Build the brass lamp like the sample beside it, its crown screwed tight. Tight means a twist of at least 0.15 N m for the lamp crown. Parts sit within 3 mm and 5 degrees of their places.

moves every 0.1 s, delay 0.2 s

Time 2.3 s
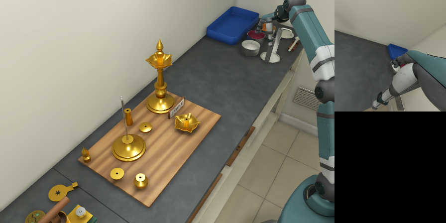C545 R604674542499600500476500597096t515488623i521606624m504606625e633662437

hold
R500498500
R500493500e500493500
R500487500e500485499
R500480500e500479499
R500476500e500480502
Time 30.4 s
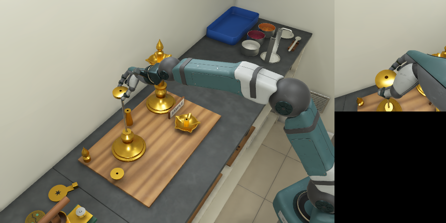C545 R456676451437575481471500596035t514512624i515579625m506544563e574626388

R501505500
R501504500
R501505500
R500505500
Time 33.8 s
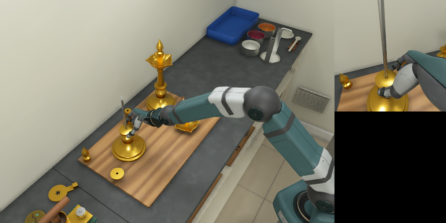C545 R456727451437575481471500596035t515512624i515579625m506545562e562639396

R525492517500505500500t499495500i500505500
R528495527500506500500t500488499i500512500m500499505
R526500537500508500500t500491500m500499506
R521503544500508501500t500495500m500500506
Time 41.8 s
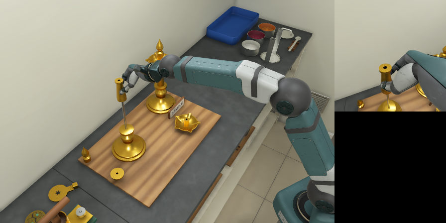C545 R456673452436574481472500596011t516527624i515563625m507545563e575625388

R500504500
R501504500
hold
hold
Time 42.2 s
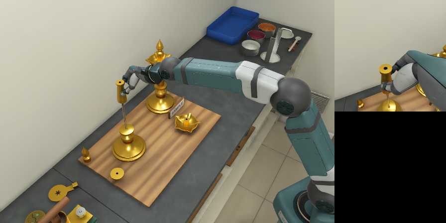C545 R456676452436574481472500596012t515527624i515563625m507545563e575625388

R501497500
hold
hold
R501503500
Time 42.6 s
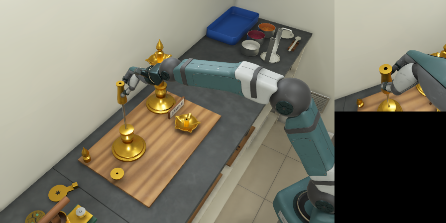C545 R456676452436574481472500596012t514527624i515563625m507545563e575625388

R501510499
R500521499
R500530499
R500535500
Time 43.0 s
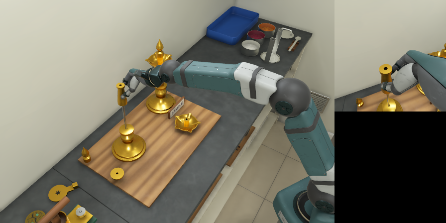C545 R456682452436574481472500596011t514527624i515563625m507545563e574626388

R501538500
R501539500
R501540500
R500537500t504525492
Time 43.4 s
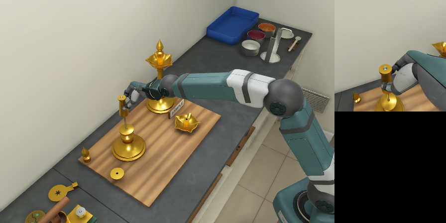C545 R456696452436574481472500596011t514527624i515563625m507545563e571629390

R501533500
R501525500
R501518500
R500508500
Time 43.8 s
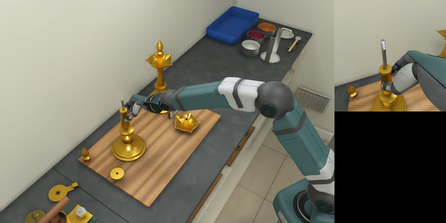C545 R456711452436574481472500596012t514527624i515563625m507545563e567633393

R501503500
R501499500
hold
Rt503524492i504477491
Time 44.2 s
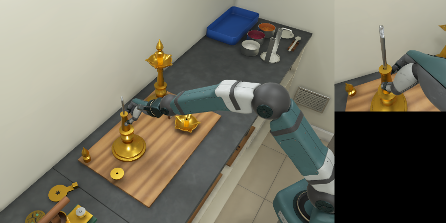C545 R456713452436574481472500596012t515527624i515563625m507545563e566634394

Rt502512497i502489497
R501500500t500499500i500501500
R506498500500501500500t500498500i500502500
R514496501t500496500i500504500
R522497498500502500500t500489500i500511500m500499503
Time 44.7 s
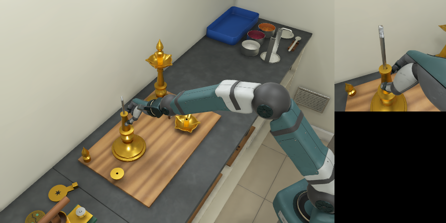C545 R457713452435574482472500596014t515525624i515565626m507545563e566633393

R527500492t500479500i500523500m500499505
R529508482t500480500i500522500m500498507
R528516473500499499500m500499507
R522522466500497498500m500500506
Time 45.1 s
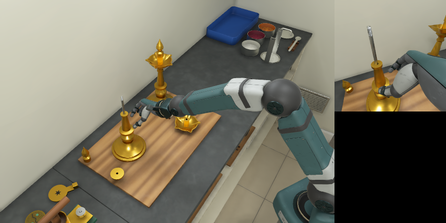C545 R467713449435574483474499597042t515508625i515586626m507543568e573627390

R514525463500495498500
R501527463500494499500
R488529465500493499500
R476529468500492499500m500500501
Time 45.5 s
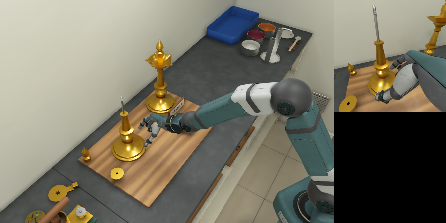C545 R474723434437575479468500595050t515502624i515591626m507543573e574625387

R467527471500492499500
R464525475500493500500
R466525478500494500500
R473523483500496500500
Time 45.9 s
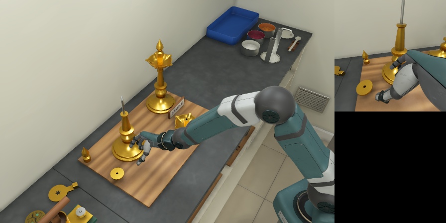C545 R462735422441576473458500591050t515502624i515591626m506543574e563633386

R481518489500497500500
R490510495
R496504497
R499500499
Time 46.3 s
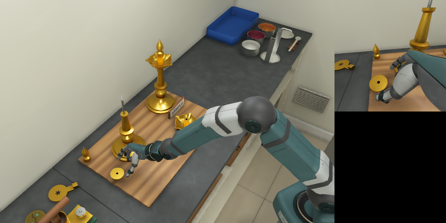C545 R454743417443576470454500589050t515502624i515591626m506543574e555640386

hold
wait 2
R497505498500500500500t501505500i500497500
R494510496500499500500
R491513495t500505500i500496500
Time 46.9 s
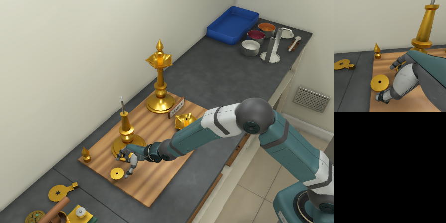C545 R453743417442576470454500589049t515503624i515590626m506543574e555641386

R491512495500499500500t500505500i500496500
R493510496500499500500t500505500
R495508497t500505500i500496500
R497504498t500504500i500496500
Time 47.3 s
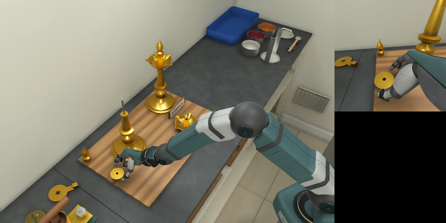C545 R450748414443576469452500588040t515509624i515585626m506543574e551645386

Rt500504500i500496500
Rt500503500i500496500
R500500500t500503500i500495500
Rt500503500i500495500
Rt500504500
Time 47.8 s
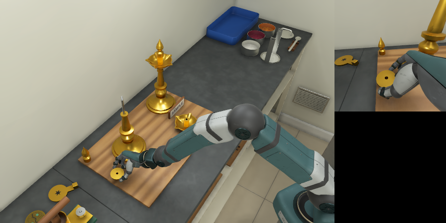C545 R449750414443576468452500588033t515514624i515581626m506543574e550646386

Rt501515498i501486498m500500498
Rt502525495i503477495m500500497
Rt502527494i503474494m500500497
R500498500t502529493i503472493m500500497
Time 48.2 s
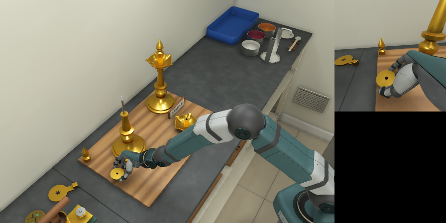C545 R449750414443576468452500588030t515515624i515578626m506543573e550646386

R500491501m500500497
R500482502m500500497
R501469504m500500497
R502458507500501500500
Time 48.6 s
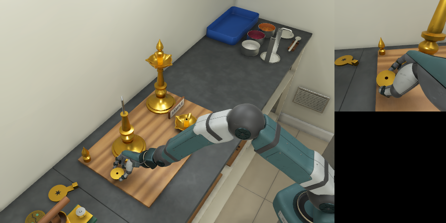C545 R449748414443576468452500588029t514516624i515578625m507543569e552644386

R503450509500502500500m500500497
R503447511
R503446512500502500500m500500497
R502446512500502500500
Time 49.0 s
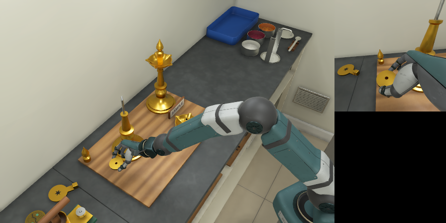C545 R450730417442576470453500588029t514516624i515578625m507543566e560635384

R503447512500502500500
R503446513500502500500t503528493m500501499
R504447514500502500500
R504447515500502500500
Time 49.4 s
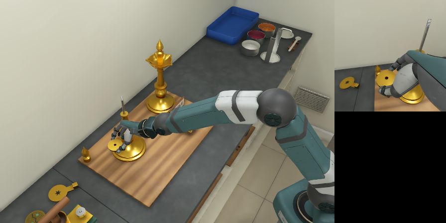C545 R451708423442576471456500590029t514516624i515578625m507543564e569627382

R504448518500503500500
R505450521500503500500
R507455527500504500500
R508461532500505501500
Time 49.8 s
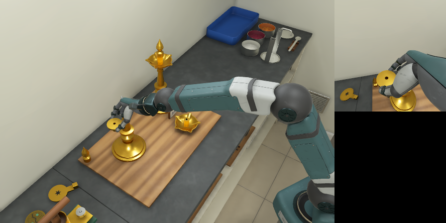C545 R452686430441576474460500591029t514517624i515578625m507544563e574624382

R508472537500506501500
R508482537500506500500
R506492530500505500500
R504496522
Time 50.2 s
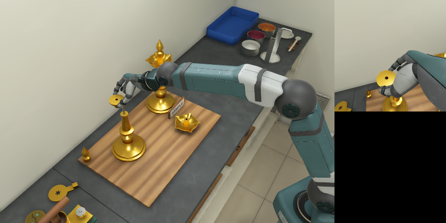C545 R455672443439576478467500594029t514517624i515578625m507544563e575624386

R502498512
R502499505500501500500
hold
R501499500
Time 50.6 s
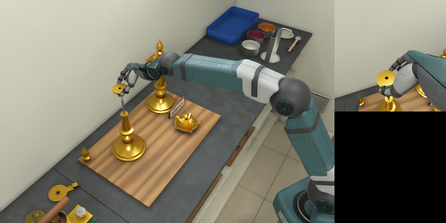C545 R456671451438576481470500595029t514517624i515578625m507544563e574625388

hold
R500502500
R501504500
R501505500
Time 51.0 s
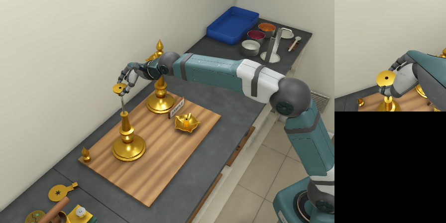C545 R456671451438576481471500596029t514517624i515578625m507544563e575625388

R501505500t504528493m500501500
R501505499
R501505499
R500505500
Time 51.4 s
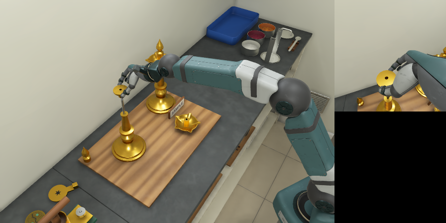C545 R456674451438576481471500596030t515517624i515578625m507545563e574625388

R500505500
R500505500
R501505499
R501505499
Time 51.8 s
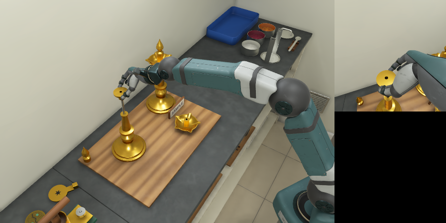C545 R456676451438576481471500596030t516517624i515578625m507545563e574626388

R501505500
R500505500
R500504500
hold
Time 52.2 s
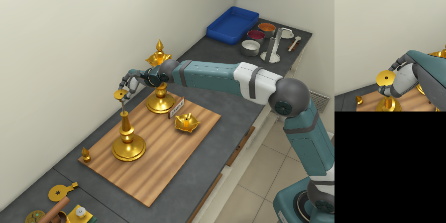C545 R456679451438576481471500596030t516517624i515578625m507545563e574626388

hold
hold
R501506500
R501513500
R501522500
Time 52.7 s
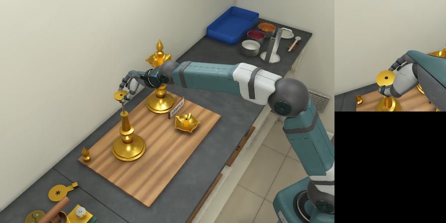C545 R456680451438576481471500596030t516517624i515578625m507545563e574626389

R501526500
R501527500
R500524500
R500518500
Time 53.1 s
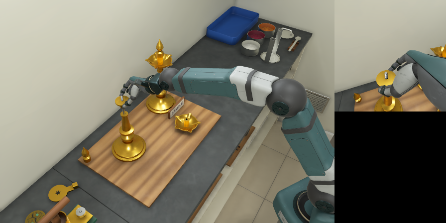C545 R456689451438576481471500596030t516517624i515578625m507545563e572628390

R500512500
R501506500
hold
hold
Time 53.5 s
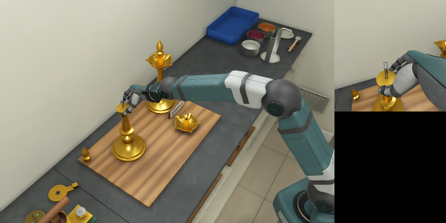C545 R456696451438576481471500596030t516516624i515578625m507545563e571629391

R500500500
Rt501522496i502479496
R500501500t500507499i501493499
R503500501t500499500i500501500
R511499503500501500500t500497500i500503500
